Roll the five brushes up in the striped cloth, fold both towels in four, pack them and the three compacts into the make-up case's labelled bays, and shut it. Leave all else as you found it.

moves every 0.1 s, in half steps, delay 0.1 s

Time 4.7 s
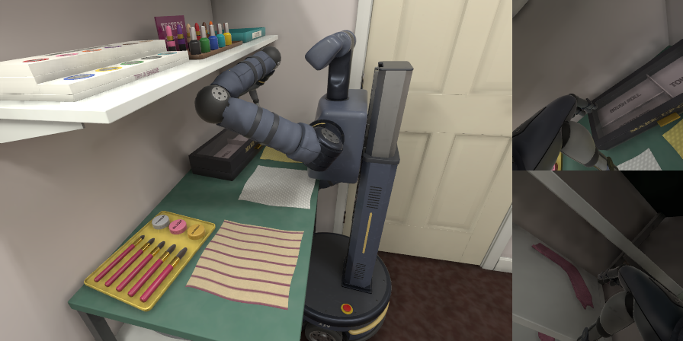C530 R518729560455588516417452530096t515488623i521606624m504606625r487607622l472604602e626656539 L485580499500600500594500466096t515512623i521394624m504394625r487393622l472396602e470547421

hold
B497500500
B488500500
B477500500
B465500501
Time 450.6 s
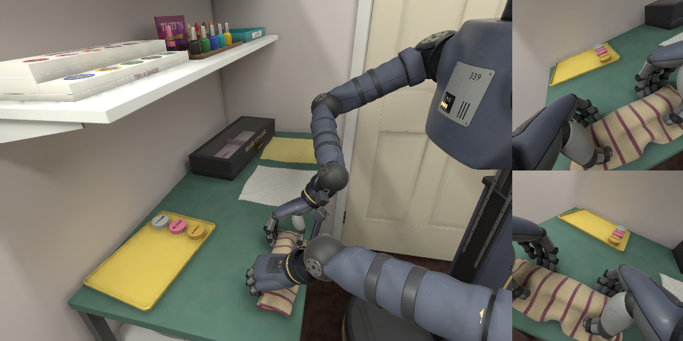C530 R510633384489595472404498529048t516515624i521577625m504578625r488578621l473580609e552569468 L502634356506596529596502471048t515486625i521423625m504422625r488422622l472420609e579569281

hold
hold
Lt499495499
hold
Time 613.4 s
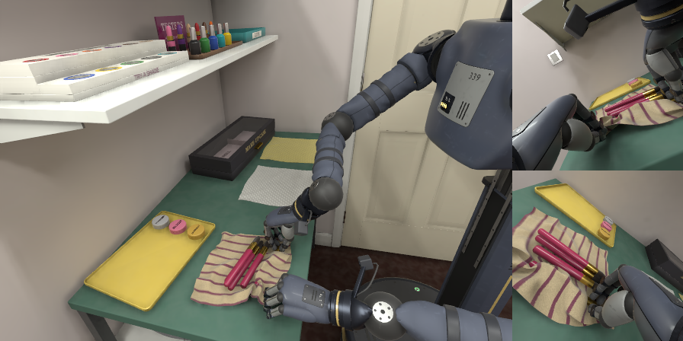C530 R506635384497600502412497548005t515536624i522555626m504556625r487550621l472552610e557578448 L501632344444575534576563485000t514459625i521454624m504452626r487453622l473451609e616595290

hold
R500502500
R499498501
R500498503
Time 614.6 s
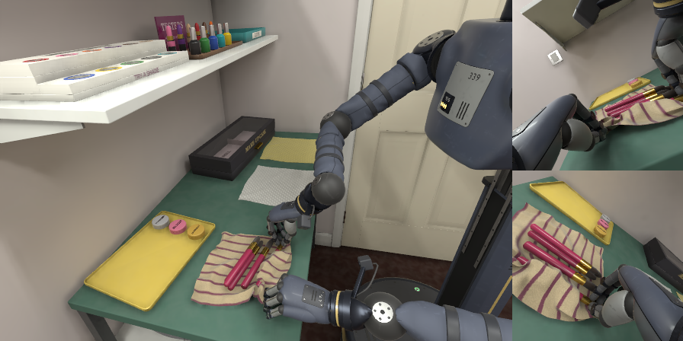C530 R509634388497600502412497548001t516538623i521554625m504555625r487550621l472552610e557579452 L501632344444575534576563485000t514459625i521454624m504452626r487453622l473451609e616595290

R510502518t500504499
R509502520t500504499m500499499r500499500l500499500
R509502517t500504499i500496499
R506502511
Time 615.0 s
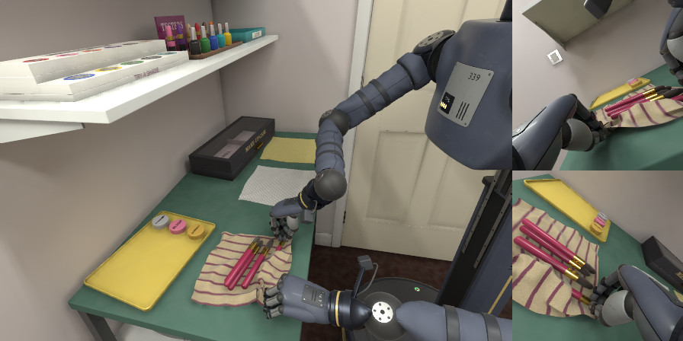C530 R511634393497600502412496548000t516540623i521554625m504554625r487549621l472551610e557579457 L501632344444575534576563485000t514459625i521454624m504452626r487453622l473451609e616595290

hold
hold
L500500500
hold
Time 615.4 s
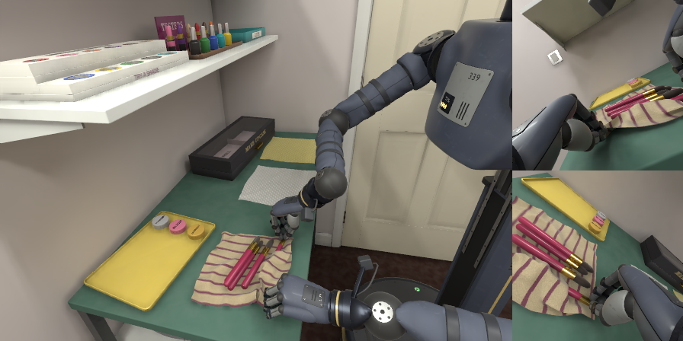C530 R511634393497600502412496548000t516541623i521554626m504554624r487549621l472551610e557579458 L501632344444575534576563485000t514459625i521454624m504452626r487453622l473451609e616595290

hold
R501504499
hold
hold
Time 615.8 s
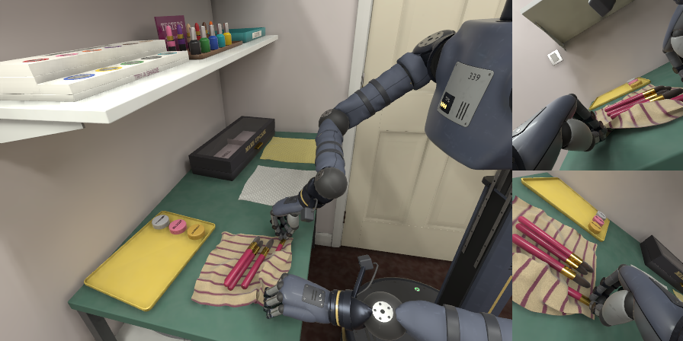C530 R511634393497600502412496548000t516541623i521554626m504554624r487549621l472551610e557579458 L501632344444575534576563485000t514459625i521454624m504452626r487453622l473451609e616595290

hold
hold
hold
hold
hold
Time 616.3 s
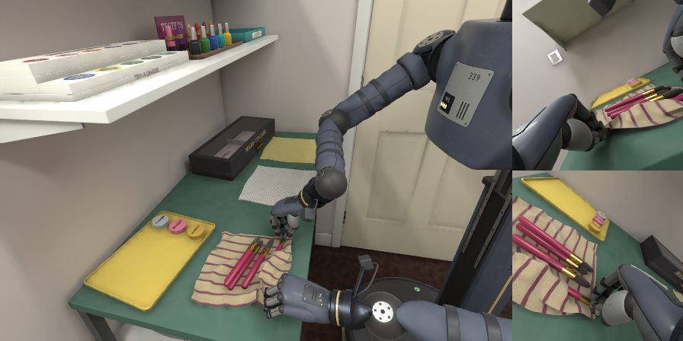C530 R511634393497600502412496548000t516541623i521554626m504554624r487549621l472551610e557579458 L501632344444575534576563485000t514459625i521454624m504452626r487453622l473451609e616595290

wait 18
R503504503
R506504508
R509506514
R511506517
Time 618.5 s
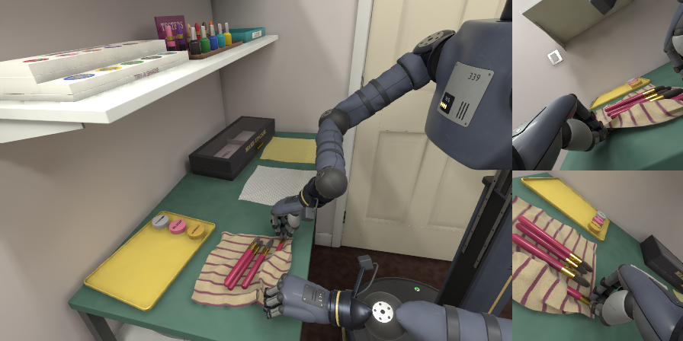C530 R512634394497600502412496548000t516541623i521554626m504554624r487549621l472551610e557579459 L501632344444575534576563485000t514459625i521454624m504452626r487453622l473451609e616595290

R511506520
R511508520
R509510520
R510510521m500499500
